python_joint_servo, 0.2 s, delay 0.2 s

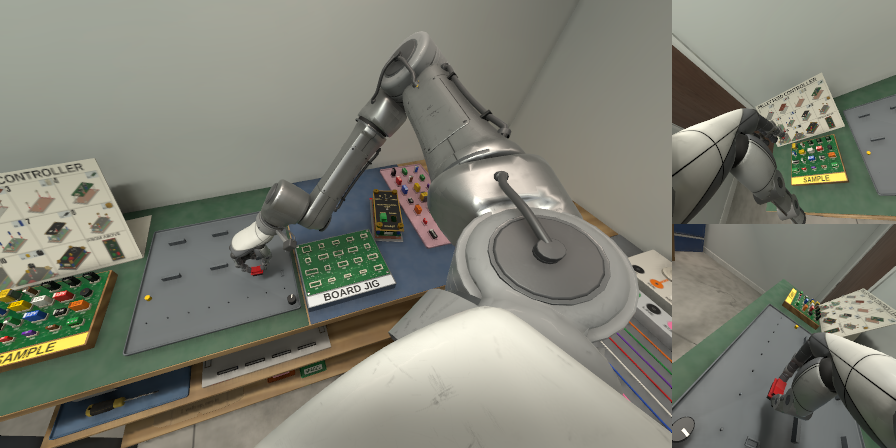R joints 87 59 -124 121 7 -15 78, 519 -105 75, 1 2 -100, 46 89 2, 10, tips 15 32 135, 17 69 136, 7 48 69, -11 45 61. L joints 52 74 -16 127 73 -99 54, 580 346 417, 0 0 -100, -100 0 0, 104, tips 9 10 133, 25 -112 135, 6 -113 135, -11 -113 131. Torso joints 824. Base. Head -39 48. Camera 117 -49 641, 51 -42 -75, -63 -77 0
right.servo_j([1.512, 1.022, -2.170, 2.103, 0.122, -0.270, 1.370])
right.gripper.move(0.010)
right.move_thumb(0.015, 0.032, 0.135)
right.move_index(0.017, 0.069, 0.136)
right.move_middle(0.007, 0.048, 0.069)
right.move_ring(-0.011, 0.045, 0.061)
left.servo_j([0.899, 1.284, -0.281, 2.211, 1.276, -1.733, 0.943])
left.gripper.move(0.104)
left.move_thumb(0.009, 0.010, 0.133)
left.move_index(0.025, -0.112, 0.135)
left.move_middle(0.006, -0.113, 0.135)
left.move_ring(-0.011, -0.113, 0.131)
torso.move(0.824)
base.move(0.000, 0.000, 0.000)
head.move(-0.686, 0.844)

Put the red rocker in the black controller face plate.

right.servo_j([1.631, 1.205, -2.314, 2.116, 0.070, 0.022, 1.174])
right.gripper.move(0.000)
right.move_thumb(0.017, 0.049, 0.130)
right.move_index(0.019, 0.052, 0.131)
right.move_middle(0.007, 0.048, 0.068)
right.move_ring(-0.011, 0.046, 0.061)
left.servo_j([0.899, 1.284, -0.282, 2.211, 1.275, -1.733, 0.943])
head.move(-0.684, 0.844)
